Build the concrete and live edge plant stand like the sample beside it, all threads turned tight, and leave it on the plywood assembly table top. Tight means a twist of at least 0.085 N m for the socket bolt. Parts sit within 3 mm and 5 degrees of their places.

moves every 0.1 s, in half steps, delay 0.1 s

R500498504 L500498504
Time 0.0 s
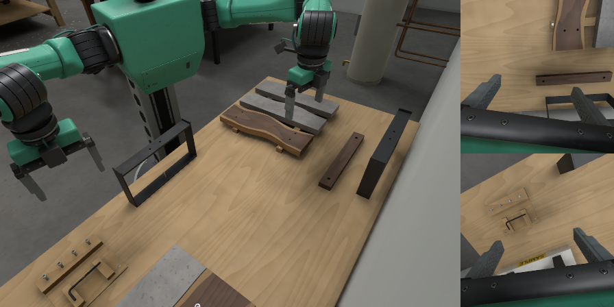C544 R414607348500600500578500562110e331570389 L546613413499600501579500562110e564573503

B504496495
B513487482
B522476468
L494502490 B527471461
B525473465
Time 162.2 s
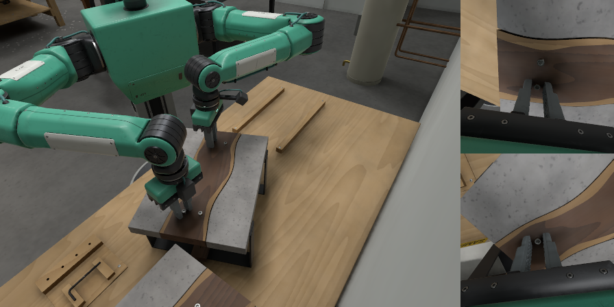C544 R468633346500600500566500575019e376572365 L481632404499600500471500404018e553580463

hold
hold
R498498502500508500500 L500498502500508500500
R498498502500544500500 L500498502500544500500
R498498502500586500500 L500498502500584500500
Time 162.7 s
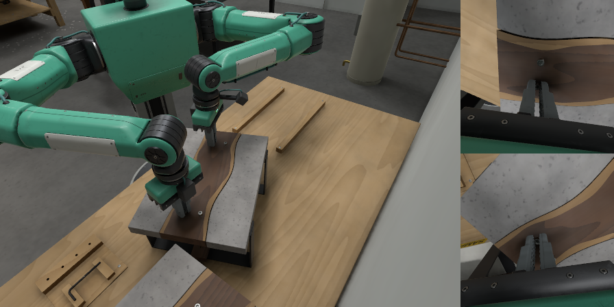C544 R468633346500600500568500574008e376572365 L481632404499600500469500405008e553580463

R498498502500606500500 L500498502500604500500
R498498500498610500500 L500498502498608500500
R498498500498612500500e506488502 L500498502498610500500
R498498500500612500500 L500500502500610500500
R498498500500612500500 L500500502500608500500
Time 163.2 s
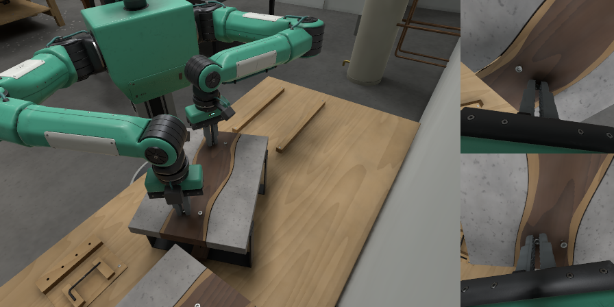C544 R468633346500600500600500494008e377570365 L481632404499600500407499463008e553583463

R498498500498612500500e506486504 L500500502498610500500
R498498500498612500500 L500500502498610500500
R496498500498612500500 L500500502498608500500
R496498500498612500500 L500500502500608500500
R496498502498610500500e508486504 L500500502500608500500e502502498
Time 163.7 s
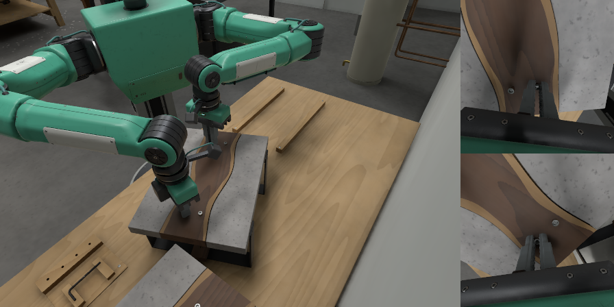C544 R468633346500600500557500418008e377567366 L481632404499600500413499550008e553585462

R496498502500612500500 L500500502500610500500
R496498502500612500500 L500500502498610500500
R496498502500612502500e512486504 L500500502500608500500
R496498502500612502500 L500500502500608500500
R496498502500612502500 L500500502500610500500
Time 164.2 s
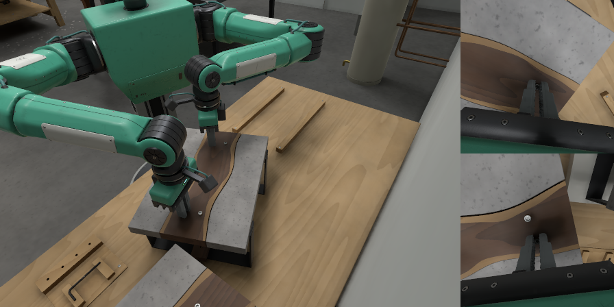C544 R468633346501600500454500411008e378563367 L481632404499600500503500600008e553586462

R496496502500612500500e512482506 L500500502498610500500
R498496504500612500500 L500500502498610500500
R498496504500612502500 L500500502498610500500
R498496504500612502500 L498500502500610498500
R498496504500614500500 L498500502500612498500
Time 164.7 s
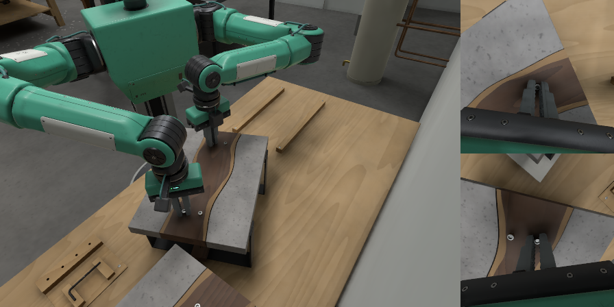C544 R468633346501600500400501491008e379558369 L481632404499600500585501553008e553588462

R498496502498610500500e514478508 L498500504500610500500
R498496502500612500500 L498500504500612502500
R498496502500610500500 L500500502498610500500
R498496502500612500500e518478512 L500500502498604500500
R498496502500610500500 L498500502500564500500
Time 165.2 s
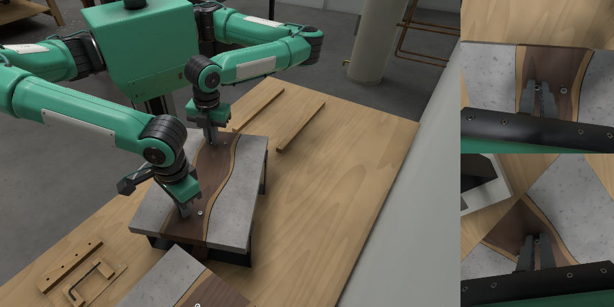C544 R468633346501600500440501580008e381553371 L481632404499600500590501457008e552589462

R500496504500604500510 L498500502500524500511
R500496502500566500500 L498500502500506500500
R500498502500526500500
hold
hold
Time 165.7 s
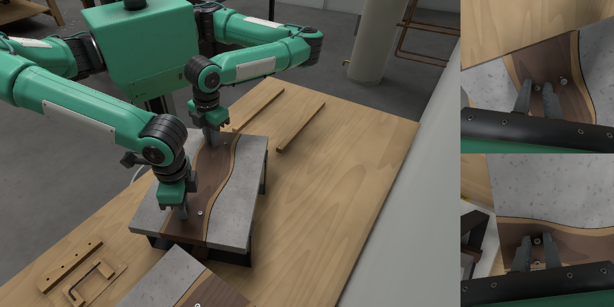C544 R468633346500600500505500600019e383548373 L481633404500600500574501433019e552590462

R498498502500500500500
hold
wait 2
L500498502500464500500
L500498502500426500500
L500498502500410500500e500496500
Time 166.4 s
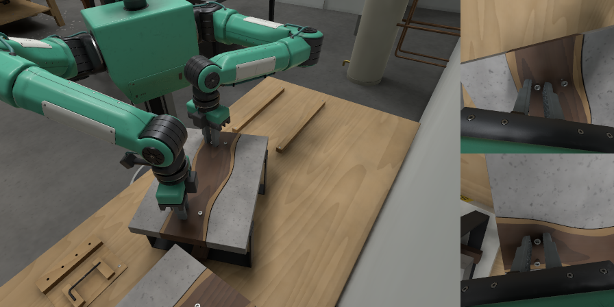C544 R468633346500600500505500600019e383548373 L481632404499600500584501446019e552590462

L500500502500416500500
L500500502500448500500
L500500502500478500500
hold
L500498502500500500481
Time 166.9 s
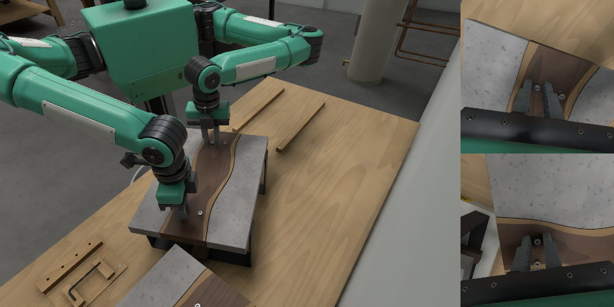C544 R468633346500600500505500600019e383548373 L481633404499600500600501493019e552589462

hold
hold
hold
L500498502500506500500
L500498502500538500500
L500498502500572500500
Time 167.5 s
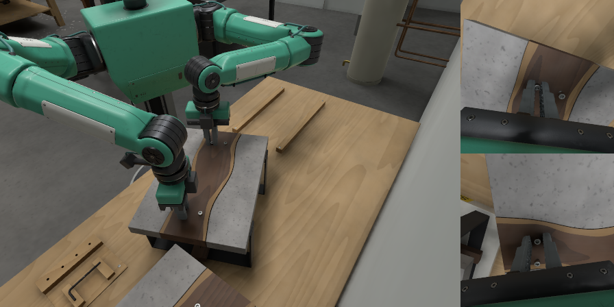C544 R468633346500600500505500600019e383548373 L481633404499600501599501489009e552589462

L500498502498590500500
L500498502498586500510
L500498502500554500500
L500498502500520500500
hold
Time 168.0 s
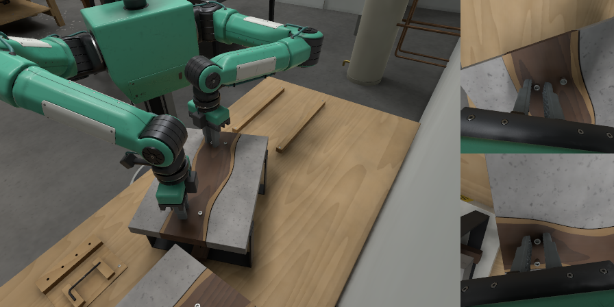C544 R468633346500600500505500600019e383548373 L481633404499600501574501433019e552590462

hold
hold
R500490502500492500500 L498492502500492500500
R500482502500484500500 L500484502500484500500
R504478502500476500500 L504480502500476500500
R510480500500468500500 L510480500500468500500
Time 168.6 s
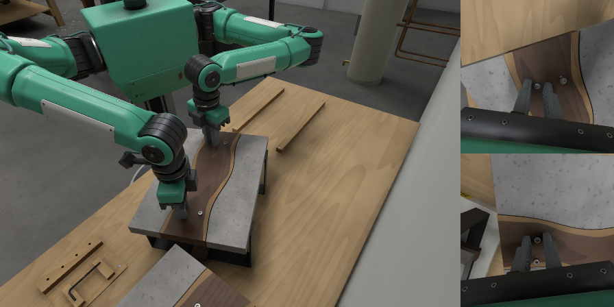C544 R468631346500600500499500600019e383548373 L481631404499600500577501437019e552589462

R522488498500466500500 L520488496500464500500
R530496497500466500500 L530494495500464500500
R534498495500466500500 L534498495500466500500
R530498495500468500500 L532498495500470500500
R524498496500474500500 L524498496500474498500e508492510
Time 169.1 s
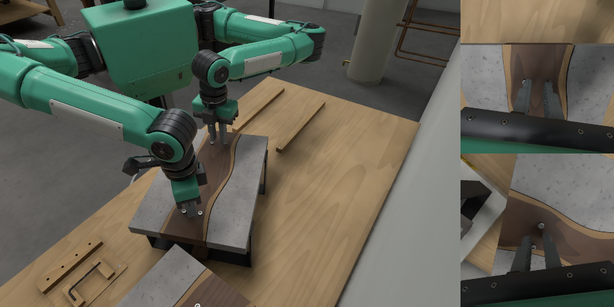C544 R474629344500600500470500595019e387550373 L487629402499600500593501463019e555588465

R516498498500474500500 L516498498500474498500
R508498500500444500500 L508498500498446500500
R502500500500410500500 L502500500498410502500
R498500500500392500500e500522490 L498502502500392500500
R498502502500386500500 L498500502502386500500
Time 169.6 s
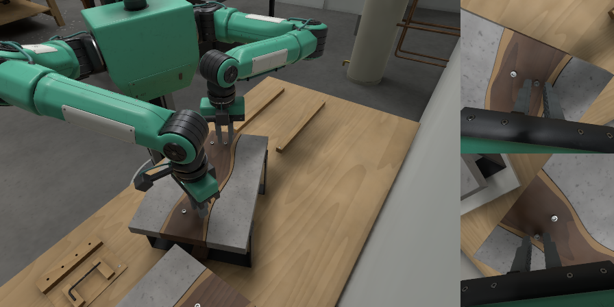C544 R478629344500600501430499572019e391555372 L491629401499600500600501508019e556586467

R498500502500386498500 L498500502500386500500
R498500502500386498500 L498502502500386500500
R498500502500388500500 L498500502500388500500
R500500502500386500500 L500500502500386502500
R500502502500388500500e502518496 L500500502500388502500
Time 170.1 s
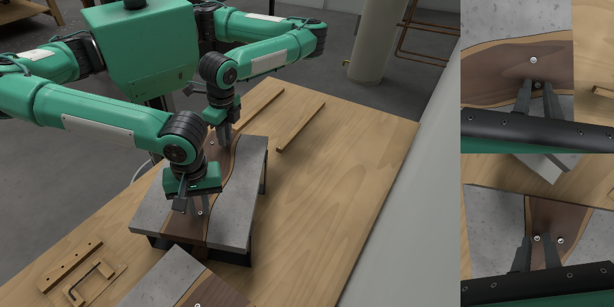C544 R478630344500600501403500477019e389560369 L491629401500600500545500589019e556585466

R500500502500386498500 L500500502500386500500
R498500502500388500500 L498498502500386500500e498492498
R498500502500388500500 L498500502500388500500
R498500502500386500500 L500500502500388500500
R500502502500388500500 L500502502500388500500
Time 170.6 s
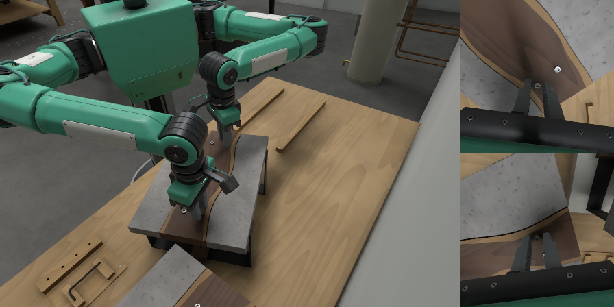C544 R478630343500600500469500405019e388564368 L491630401499600500446499584019e556584467

R500500502500388500500 L500500502500386500500
R500498502500386500500 L500500502500386500500e500488502
R498500502500386500500e504516498 L500498502500386500500
R498500502502386500500 L498498502500386500500
R498498502502388500500 L498500502500388500500
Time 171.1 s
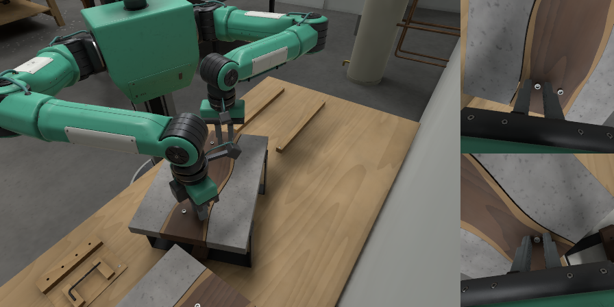C544 R478631343500600500566500425019e387569367 L491630401499600500400499497019e556581467

R498502502500386500500 L498502502500386500500
R500502502500388500500e504510500 L500500502500388500500
R500500502500388500500 L500500502500388500500
R500498502500388500500 L500500502500388500500
R498500502500386500500 L500500502500386500500
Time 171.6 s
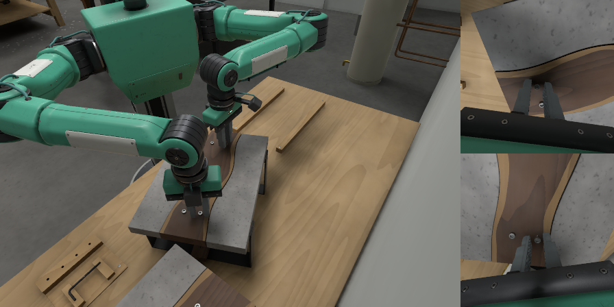C544 R478631343500600500599500517019e387572366 L491631401499600500450500413019e556580468

R498500502500388500500 L498500500500388500500
R498500502502394500500 L498500502500394500500
R500500502500434500500 L500498502500434500500
R500498502500474500500 L500498502500474500500
hold
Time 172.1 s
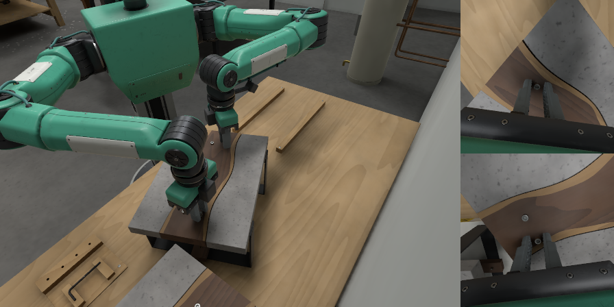C544 R478632343500600500548499588019e387575365 L491631401500600500537500407019e556578468

R500498502500500500481 L498500502500500500481
hold
L500498502
hold
R498498502500508500500 L500498502500508500500
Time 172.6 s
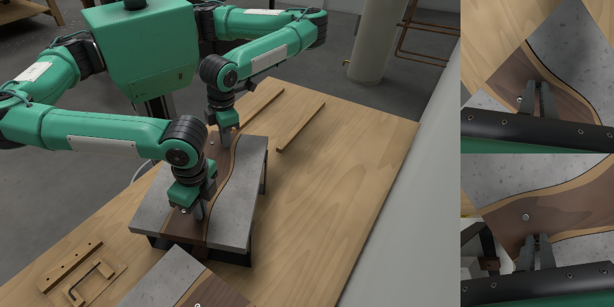C544 R478632343500600500546500589008e387575365 L491631401500600500539500408008e556578467

R498498502500546500500e506490502 L500498502500546500500
R498498502500588500500 L500498502500588500500
R498498502498610500500 L500498502498610500500
R498498502498616500500 L500500500498616500500e500504500
R498498502500616500500 L500500500498616498500
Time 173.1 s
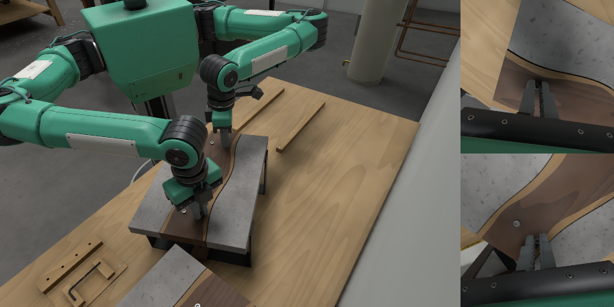C544 R478632343500600500584500554008e387573366 L491631402499600500487500401008e556580467

R498498502500614500500 L500500500498614498500
R498498502500614500500e508488502 L500500500498614500500
R498498502500616500500 L500500500500614500500
R498498502500614500500 L500500500498614500500
R498498502500614502500 L500500500498616500500
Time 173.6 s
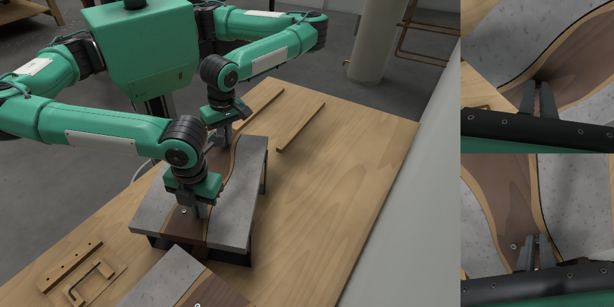C544 R478632343501600500589500454008e387570366 L491631402499600501408500461008e556581467

R498498502500614502500 L500500500498614500500
R498498502500616500500e508486504 L500500500498614498500
R498498502498616500500 L500500500498614500500
R498498502500614502500 L500500500500614500500
R498498502500614502500 L498500500500614500500
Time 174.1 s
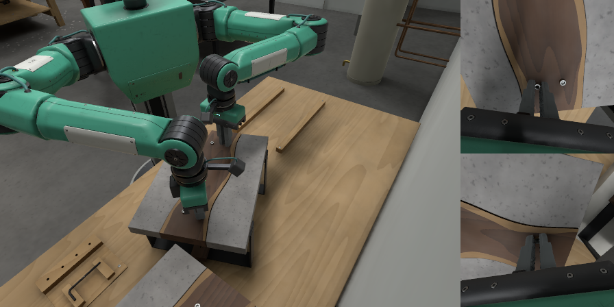C544 R478632343501600500504500400008e387567367 L491631402499600500420499560008e556583467

R498498502500614500500e508484506 L498500500498616498500
R498498502498614500500 L498500500498616500500
R498498502500616502500 L498500500500616500500
R498498502500616502500 L498500502500616500500
R498498502500614500500 L498500502498616500500
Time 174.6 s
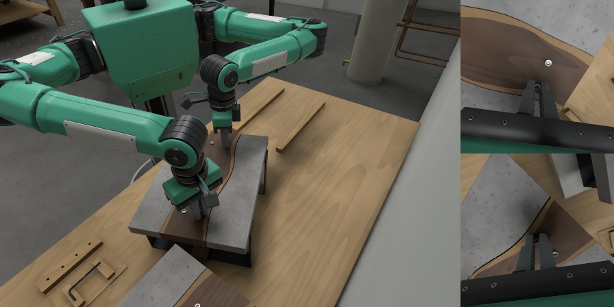C544 R478632343500600501416501446008e388563368 L491631401499600500512500599008e556586467

R500498502498616500500 L498500502498616500500
R500498502500616502500e516480510 L498500502500616500500e498502498
R500498502500616502500 L498500502500616500500
R500498502500616500500 L498500502498616500500
R500498502498614500500 L500500502498614500500
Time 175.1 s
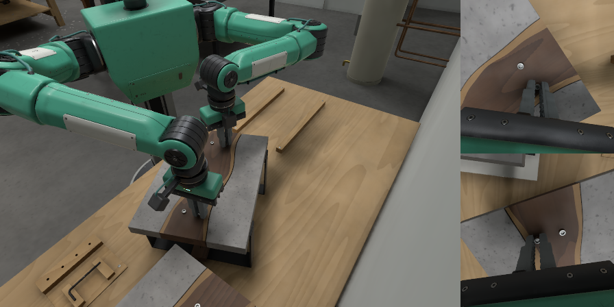C544 R478632343500600501411500546008e390558370 L491631401499600500592500539008e556586467

R500498502500616500500 L500500502500616500500
R500498502500616500500 L500500502500616500500
R500498502500606500510 L500500502500602498510
R500498502500568500500e516486508 L498500502500562498500e496522496
Re512496504 L500500502500522500500e496538494
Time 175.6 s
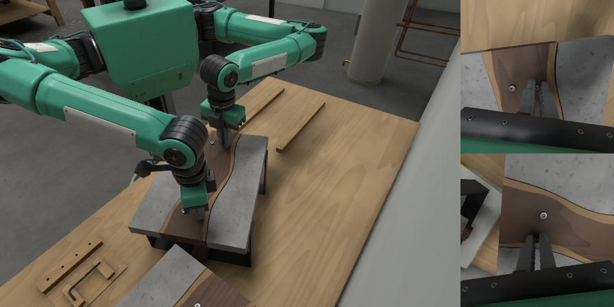C544 R478632343500600500493500600009e392553373 L491631401499600500582500443008e556588466

R498496502500504500500 L500500502
hold
hold
hold
hold
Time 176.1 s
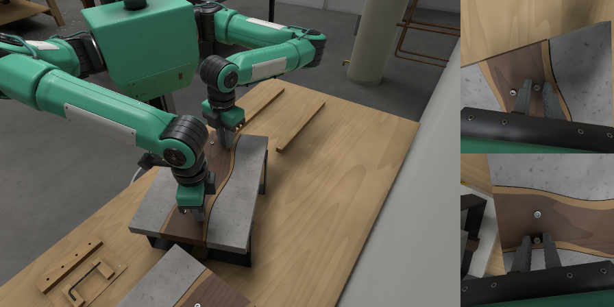C544 R478632343500600500504500600018e392551373 L491632401499600500576501435018e556593466

R500500502
hold
hold
hold
R498498502500454500500 L498498502500458500500
R498498502500408500500 L498498502500414500500
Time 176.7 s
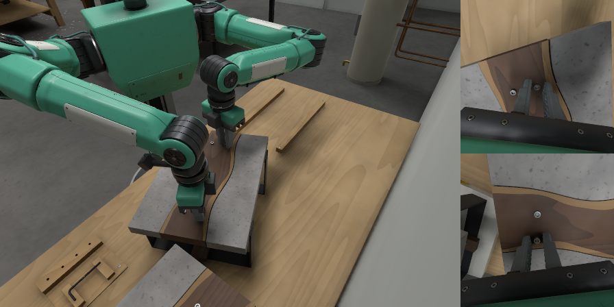C544 R478632343500600500501500600018e392551373 L491632401499600500578501437018e556593466

R498498502500388500500 L500498502500392500500
R500498502500384500500 L500498502500390500500
R500498502500386500500 L500498502500392500500
R500498502500386500500 L498498502500392502500
R498498502500386500500e500520494 L498498502500392502500
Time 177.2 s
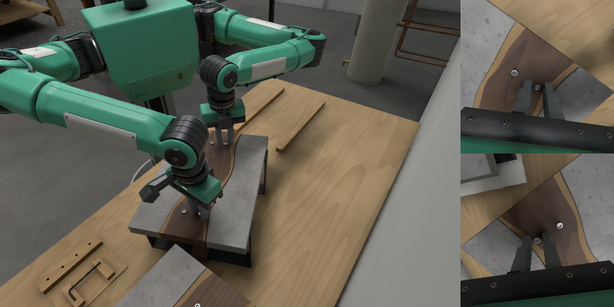C544 R478632343500600501416500554018e390557370 L491632401500600500596500528018e556593466

R498498502500386500500 L500498502500392500500
R498498502500384500500 L500498502500390500500
R498500502500386498500 L498498502500390500500
R500498502500386498500 L498500502500392500500
R498498502500388500500e502516496 L500498502500394500500
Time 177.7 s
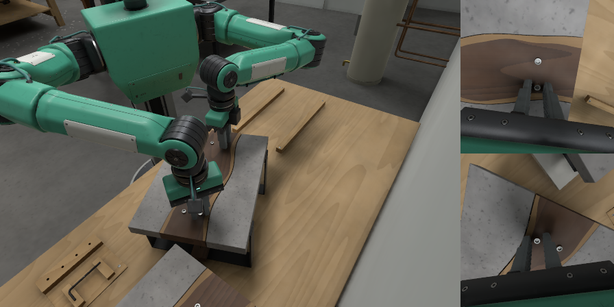C544 R478632343500600501411500454018e388562369 L491632401500600500529500596018e556593466

R500498502500388500500 L500498502500394500500
R500498502500384500500 L500498502500390502500
R498500502500386500500 L498498502500392500500
R498498502500386500500 L500498502500392500500
R500498502500386498500e506514496 L500498502500392500500
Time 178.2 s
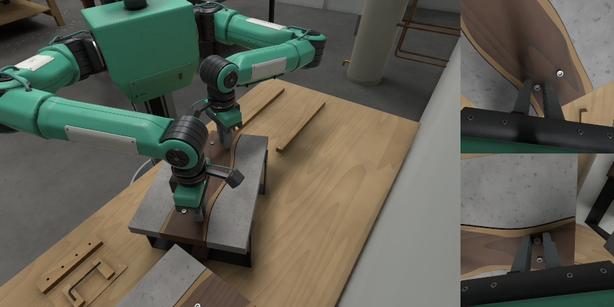C544 R478632343500600500494500400018e388567367 L491632401500600500437499578018e555593466

R500498502500386500500 L500498502500390500500
R498498502500386500500e506510498 L498498502500390500500e500486500
R498498502500386500500 L498498502500392500500e504474502
R498498502502386500500 L500498502500394500500
R500498502502386500500 L500498502500392500500
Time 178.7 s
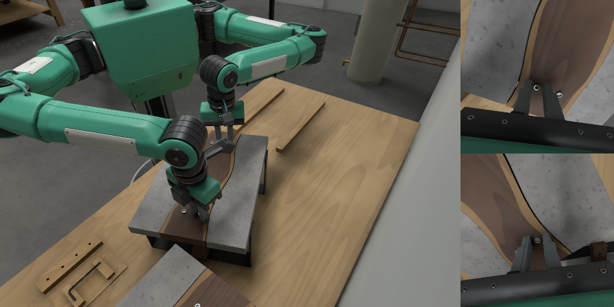C544 R478632343500600500583500444018e387569367 L491631401499600500400499490018e556590466

R500500502500388500500 L500500502500392500500
R498500502500386500500 L500498502500392500500
R498498502500384500500 L498498502500390500500
R498496502500386500500e506512500 L498498502500392500500e500492500
R500498504500386500500 L498498502500392500500
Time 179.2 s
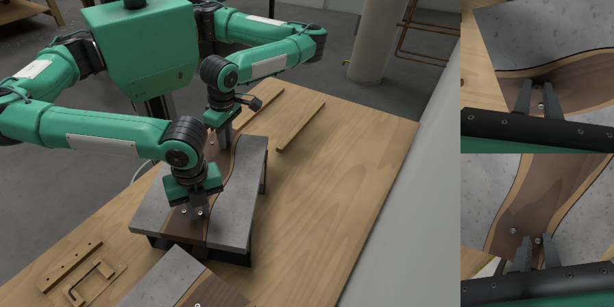C544 R478632343500600500590500543018e387573366 L491632401499600500454500411018e556589466

R500498502500394500500 L500498502500392500500
R500498502500434500500 L500498502500392500500
R498498502500474500500 L500498502500398500500
L500498502500436500500
L498498502500476500500
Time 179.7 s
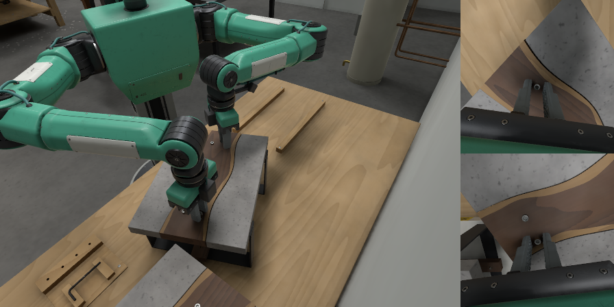C544 R478632343500600500549500587018e387575366 L491632401500600500538500407018e556587467

R500498502
R500498502500500500482 L500498502500500500482
hold
hold
hold
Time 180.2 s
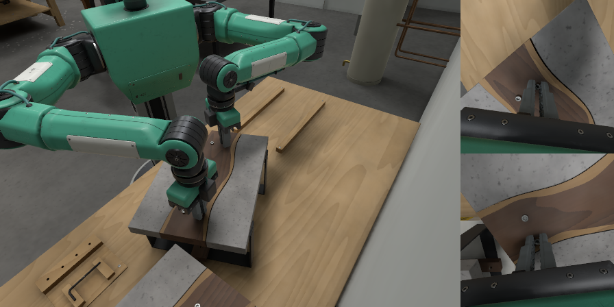C544 R478632344500600500548500587009e387575365 L491632401499600500547500412008e556587466

R500498500500508500500 L500498502500508500500
R500498500500548500500 L500498502500546500500
R500498500498590500500 L500498502500588500500
R498498500498610500500e504488502 L500500502498610500500
R498498500498614500500 L500500502498614500500
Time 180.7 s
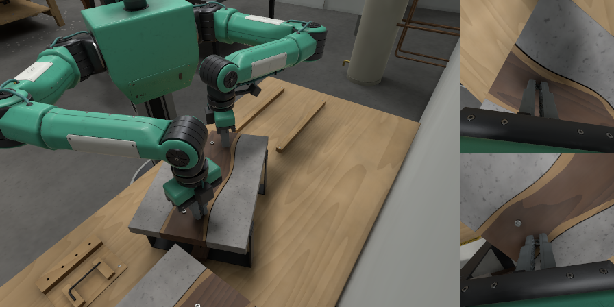C544 R478632344500600500580500560009e387574366 L491632401499600500507500400008e556588466

R498498500500616500500 L500500502500616498500
R498498500500618500500 L500500502500616498500
R498498500498616500500 L500500500498614500500
R498498500498616502500e508486504 L500500500498614500500
R498498500500616502500 L500500500498614500500
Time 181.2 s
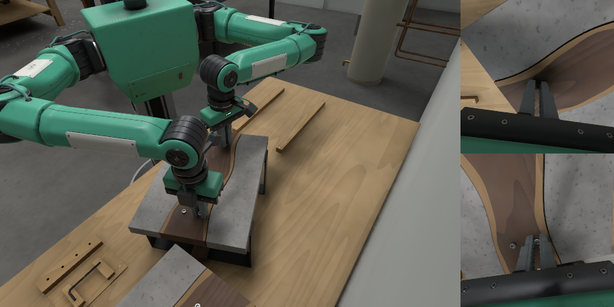C544 R478632344500600500592500461009e387572366 L491632402499600500417499444008e556589466

R498498500500616500500 L500500500498614500500
R496498500498616500500 L500500500498616500500
R496498500498616502500 L498500500498614498500
R496498502500618502500e510482506 L498500500498616498500
R496498502500616500500 L498500500500614500500
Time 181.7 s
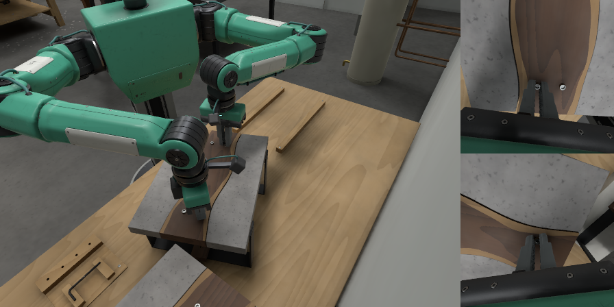C544 R478632343500600500513500401009e387569367 L491632402500600500410500543008e556590466

R496498502500616500500 L498500500500616500500
R496498502500614502500 L498500500498614500500
R496498502500616502500 L498500500498616500500
R496498504500616502500 L498500502500614500500
R498498504500618502500e512482508 L498500502500616500500
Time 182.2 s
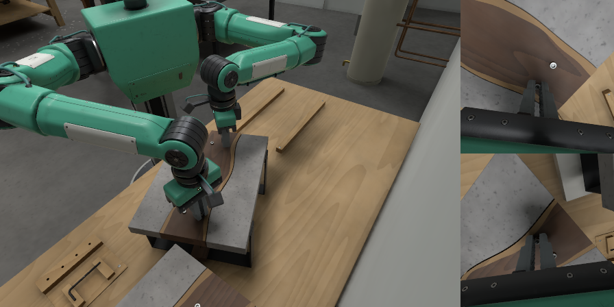C544 R478632343501600500421501439008e388565368 L491632402499600500492500600008e556590466

R498498504500618502500 L498500502498616500500
R498498504500614500500 L498500502498614500500
R498498504500612500500 L498500502500614500500
R498498504500614500500e514482508 L498500502500616498500
R498498504500616502500 L498500502500616500500
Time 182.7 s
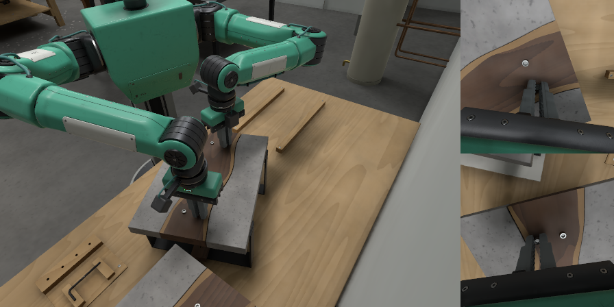C544 R478632343501600500408500538008e389560369 L491632401499600500582500557008e556591466

R500496504500616502500 L498500504500616500500
R500496504500614500500 L498500504500614500500
R500496504500614500500 L498500504500614500500
R500496504500606500510 L498500504500606500511
R500496502500570500500 L498500504500570500500
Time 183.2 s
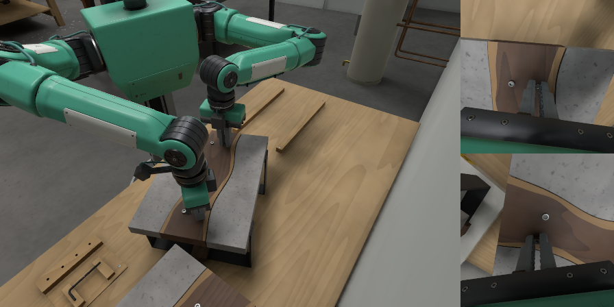C544 R477632343500600500487500599008e391554372 L491632401499600500591501458008e556592466

L500500502
hold
hold
hold
hold
R500498502500458500500e504508498 L498498502500454500500
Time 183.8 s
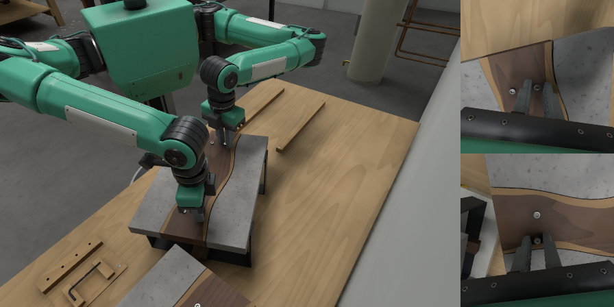C544 R478632343500600500507500600018e392553373 L491632401499600500580501440019e556592466

R500498502500414500500 L498498502500408500500
R498500502500394500500 L500498502500388500500
R498500502500392500500 L500498502500386500500e502492500
R498500502500394500500 L500498502500386500500
R498498502500394500500 L500498502500384500500
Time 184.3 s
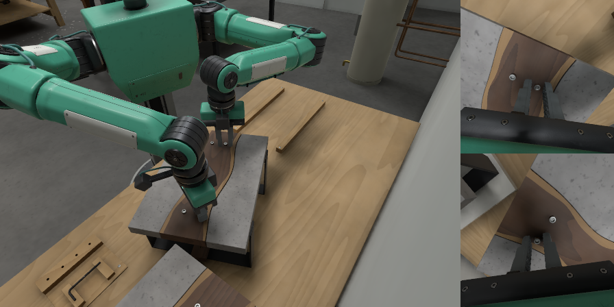C544 R478632343500600500442500581018e391556371 L491632401499600500600501510019e556591466

R498496502500392500500e500518492 L500496502500384500500
R500498504500392500500 L498498502500386500500
R500498502500394500500 L498498502500386500500
R498500502500394500500 L498500502500386500500
R500498500500392498500 L500498502500384500500
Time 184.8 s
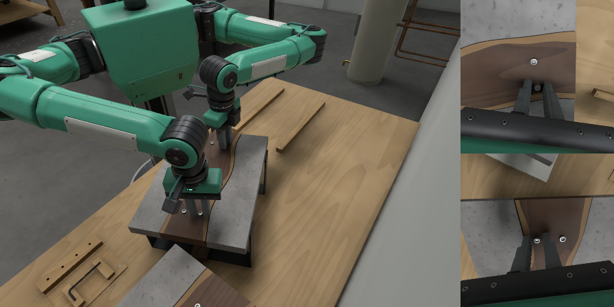C544 R478632344500600500400500498018e389561369 L491632402500600500542500591019e556590466

R498498502500394500500e502514496 L500498502498386500500
R498500504500392500500 L500498502498384500500
R500498504500392500500 L500498504500384502500
R500498502502394500500 L500498502500386502500
R500498502502394500500 L498498502500386500500
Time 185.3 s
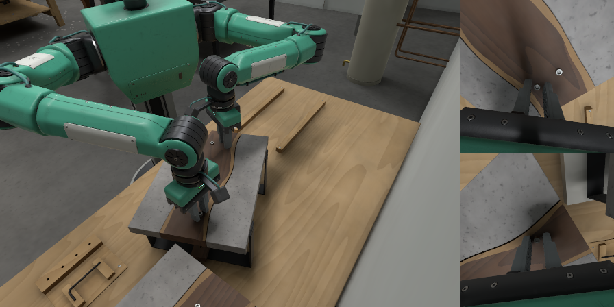C544 R478632344500600500446500416018e388565368 L491632402499600500442500582019e556590466

R498498502500392500500 L498498502500384500500
R498498502500392500500 L498498502500386500500
R498500502500392500500e504512498 L500496502500384500500
R500498502500392498500 L500498502500384500500
R500498502500392498500 L500498502500384500500
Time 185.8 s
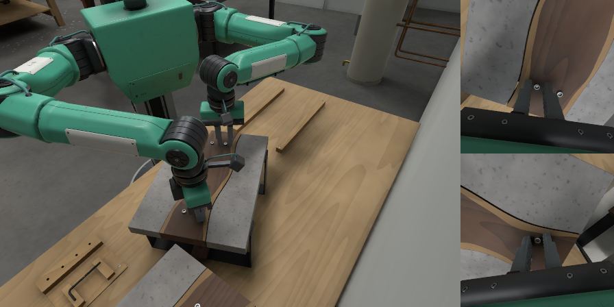C544 R478633343500600500539500408018e387569367 L491632402500600500400500492019e556589466

R498498502500392500500 L498498502500384500500
R498498502500394500500 L498498502500386500500
R498498502500392500500 L500498502500384502500
R500498502500392500500e508506500 L500498502500384502500
R500498502500394500500 L500498502500386500500
